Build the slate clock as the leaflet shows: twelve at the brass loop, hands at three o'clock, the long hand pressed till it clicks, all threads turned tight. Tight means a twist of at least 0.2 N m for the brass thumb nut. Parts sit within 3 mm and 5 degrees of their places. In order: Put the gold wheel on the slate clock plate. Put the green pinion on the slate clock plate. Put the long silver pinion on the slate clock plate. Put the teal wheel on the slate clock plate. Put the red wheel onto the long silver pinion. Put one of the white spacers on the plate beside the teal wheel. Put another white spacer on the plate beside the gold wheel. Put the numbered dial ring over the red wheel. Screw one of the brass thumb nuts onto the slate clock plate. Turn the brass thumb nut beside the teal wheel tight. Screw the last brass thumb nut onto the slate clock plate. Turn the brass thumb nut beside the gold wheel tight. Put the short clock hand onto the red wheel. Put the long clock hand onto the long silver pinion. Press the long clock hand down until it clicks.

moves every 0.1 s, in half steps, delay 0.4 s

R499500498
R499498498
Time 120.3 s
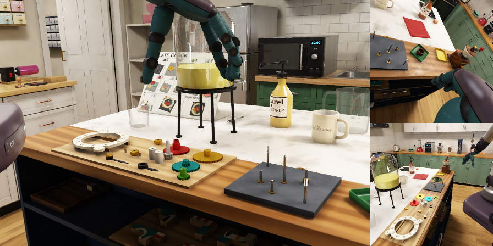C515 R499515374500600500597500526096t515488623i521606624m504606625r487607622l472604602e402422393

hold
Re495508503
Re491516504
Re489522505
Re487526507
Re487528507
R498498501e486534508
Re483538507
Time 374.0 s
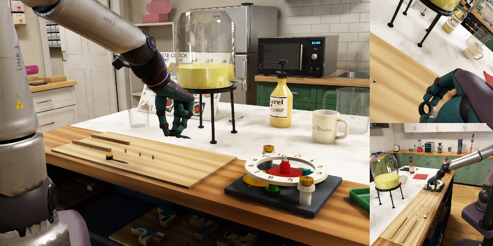C515 R491560462499600500567501575021t515527624i524563625m506563625r490541561l478540555e433474370

R627500444e541514574
R627500444
R625500445
R621506445502502499500
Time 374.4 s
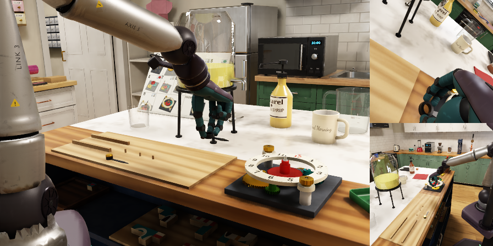C515 R514560453500600500567500574021t515527624i524563625m506563625r490541561l478540555e434474379

R610512448
R582518461
R552520473
R524514485
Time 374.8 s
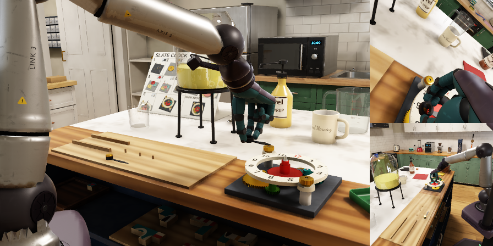C515 R536560444500600500567500575021t515527624i524563625m506563625r490541561l478540555e443477391

hold
R502500496499500498500
hold
hold
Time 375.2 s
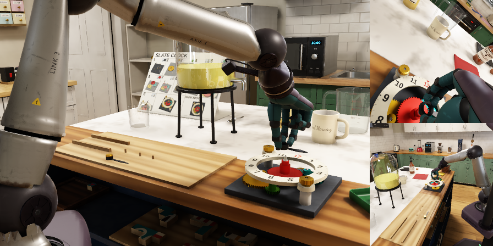C515 R552563437500600500567500574021t515527624i524563625m506563625r490541561l478540555e454481397

hold
hold
hold
R496498498
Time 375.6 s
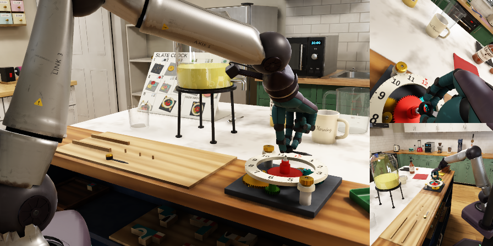C515 R553564436500600500567500574021t515527624i524563625m506563625r490541561l478540555e456481398

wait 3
R497510500
R497520500
R497528500
R499530498
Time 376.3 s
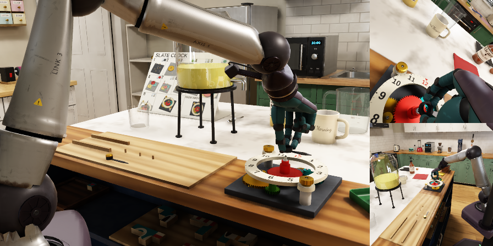C515 R553564436501600500567500574021t515527624i524563625m506563625r490541561l478540555e455481398

R499528498
R499522498
R499512498
Rt502505499i499497500r500500499
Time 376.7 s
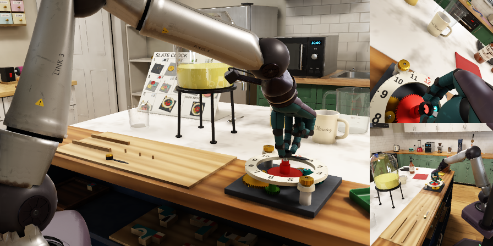C515 R553567437500600500567500574021t515527624i524563625m506563625r490541561l478540555e456482398

hold
R498500497
hold
hold
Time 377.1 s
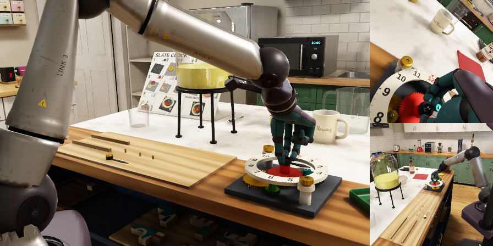C515 R553571437501600500567500574021t515527624i524563625m506563625r490541561l478540555e458482399

R498502497e501504509
R499506498
R499506498
hold
Rt499505499i499497499
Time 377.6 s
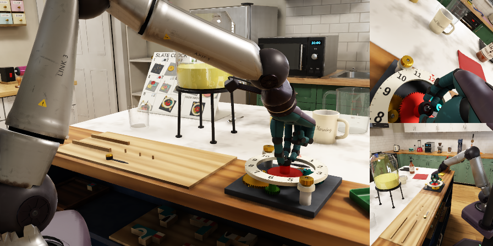C515 R553571437501600500567500574021t516527624i524563626m506563625r490541560l478540555e458482399

hold
hold
Rt500503500i500499500m500499500
Rt501500500i501500500m500499500
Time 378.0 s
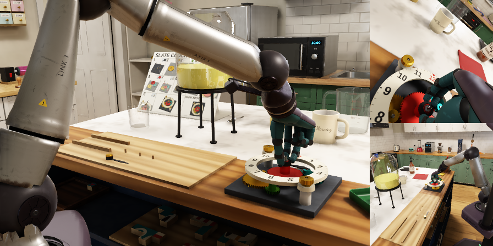C515 R553572437501600500567500574021t516527624i524563626m506563625r490541560l478540555e458483400

Rt501498500i500502500m500502500
Rt501496500i500504500m500504500
Rt500492500i499511500m500511500r500500501l500500501
Rt499495500i500509500m500509500r500500502l500500502
Rt499498500m500505500r500499504l501499503
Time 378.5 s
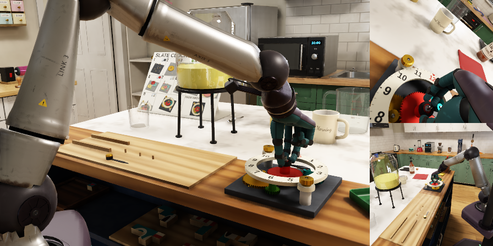C515 R553572437501600500567500574022t516526625i524563626m506563626r490541560l478540555e458483400

Ri500501500
R498492497r500500502l500500502
R498482497r500500502l500500501
R498474497l500500501
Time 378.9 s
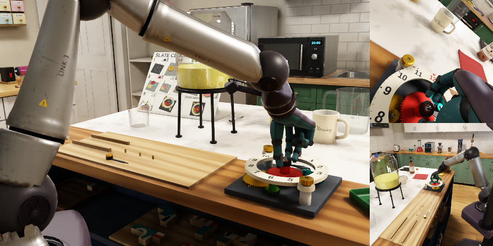C515 R553572437500600500567500574039t516520625i524573626m506573626r490541562l478540557e458483400

R499470498
R499476498
hold
hold
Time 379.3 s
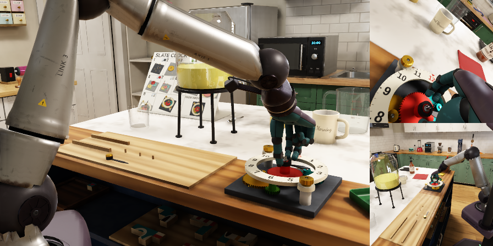C515 R553571437501600500567500574038t515520625i524573626m506573626r490540565l479539559e457483400

hold
hold
R499498498500508500500
R499498498500518500500
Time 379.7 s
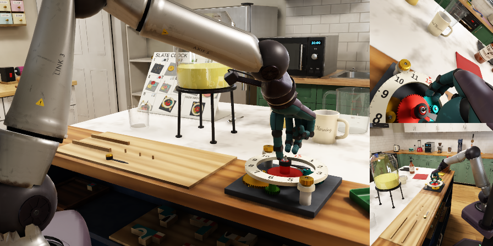C515 R553567437501600500567500574038t515520625i524573626m506573626r490540566l479539560e456482399

R498498497500534500500
R498498497500548500500
R498498497500552500500
R499498498500550500500
R499498498500538500500
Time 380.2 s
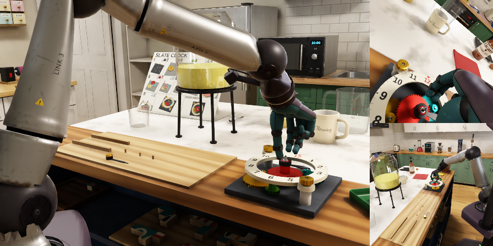C515 R553567437500600500572500570038t515520625i524573626m506573626r490540566l479539560e455482399

R499498498500526500500
R499498498500514500500
hold
hold
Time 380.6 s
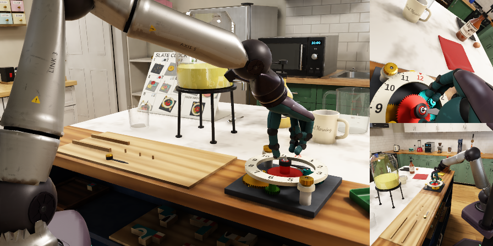C515 R553567437500600500589500546038t515520625i524573626m506573626r490540566l479539560e450483404

hold
R498500497500508500500
R498500497500516500500e487512527
R498500497500530500500
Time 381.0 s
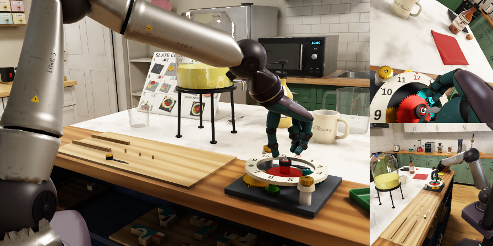C515 R553567437500600500593500538038t515520625i524573626m506573626r490540566l479539560e447484408

R499500498500544500500
R499498498500560500500
R499498498499570498500e460576610
R499496498499576498500
R499496498499578498500
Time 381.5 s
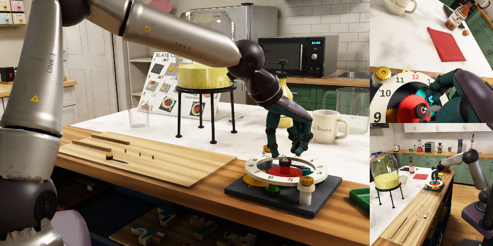C515 R553567437500600500595500530038t515520625i524573626m506573626r490540566l479539560e445485411

R499496498502580499500
R499498498502580499500
R499498498500580500500
R499500496500580500500
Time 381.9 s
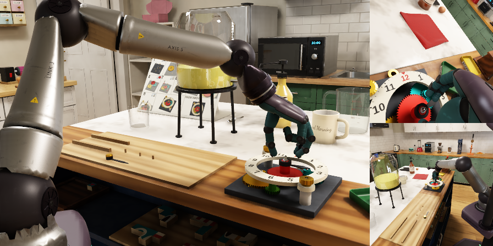C515 R553567437499600500600500492038t515520625i524573626m506573626r490540566l479539560e439496428

R498500497500578500500e549578541
R498500497500578500500
R499498498500578500500
R500498497500578500500
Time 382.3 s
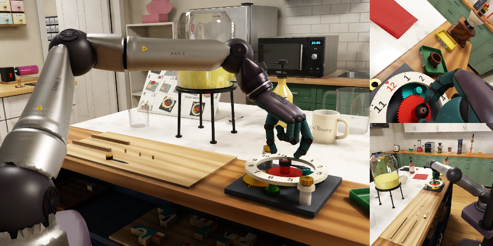C515 R553567437500600500585500447038t515520625i524573626m506573626r490540566l479539560e439512441

R499498496500576500500
R498500497500570500500
R498500497501560502500
R498500497501548502500
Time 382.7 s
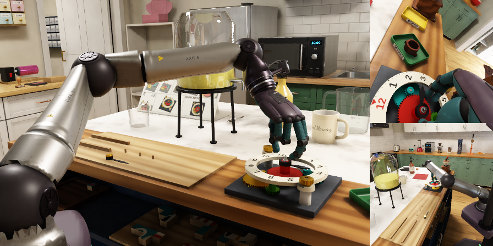C515 R553567437500600500552500415038t515520625i524573626m506573626r490540566l479539560e448524447

R498498497501534502500
R498498497500522500500
R499498498500512500500
R499498498
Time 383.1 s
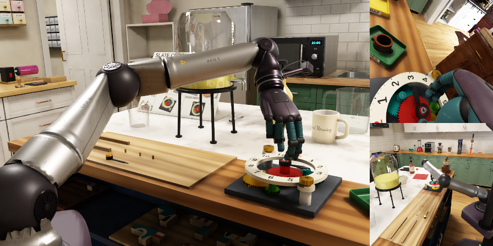C515 R553567437501600500512499401038t515520625i524573626m506573626r490540566l479539560e460529446

hold
hold
hold
Rt500497501i500504501m500496498
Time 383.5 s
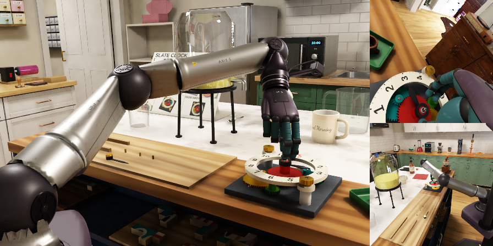C515 R553567437500600500495500400038t515520625i524573626m506573626r490540566l479539560e466530444

Rt499487501i497515501m499483487
Rt500476500i494525500m499473469
Rt500473498i493524498m500476460
Rt500480497i494517496m501488467
hold
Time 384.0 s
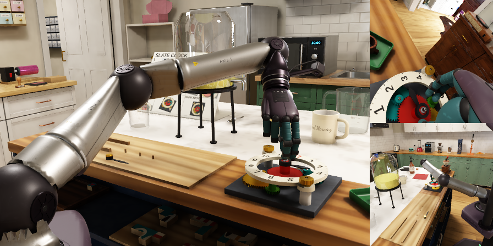C515 R553567437500600500495500400040t515518625i524576627m506570624r490540566l479539560e466530444

Rm500499493
Rm500501496
Rm500501497
hold
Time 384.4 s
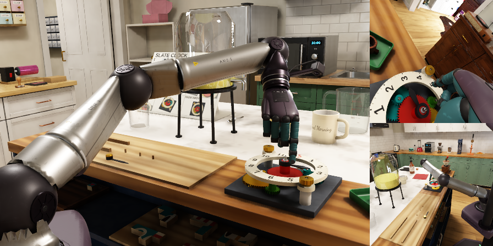C515 R553567437500600500495500400068t515490624i516603625m506543580r490540566l479539560e466530444

hold
Re501486494
Re501466484
Re501452477
Re503446470
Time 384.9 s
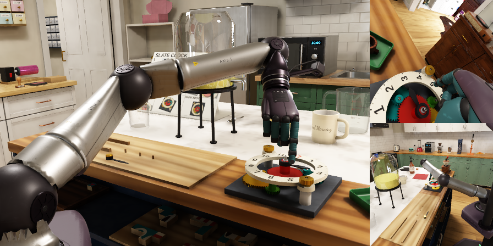C515 R553567437500600500495500400071t515488623i515604624m506543575r490540566l479539560e466530444

Re507448468
Re510450466
Re512452465
Re515456462
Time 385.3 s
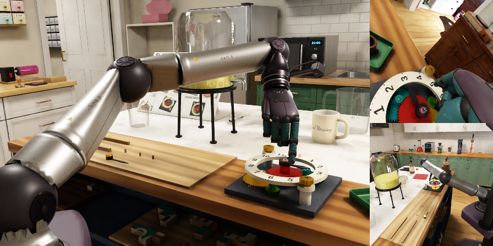C515 R553567437500600500495500400071t515488623i515604624m506543575r490540566l479539560e466526442

Re516458461
Re520462459
Re523466459
Re523470459
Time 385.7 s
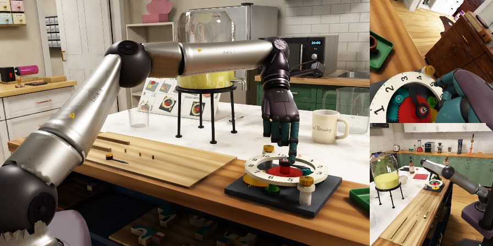C515 R553567437500600500495500400071t515488623i515604624m506543575r490540566l479539560e467517437

Re524474458
Rt500504501i500498501e527476459
R498490497t500517501i500488501
R498480497
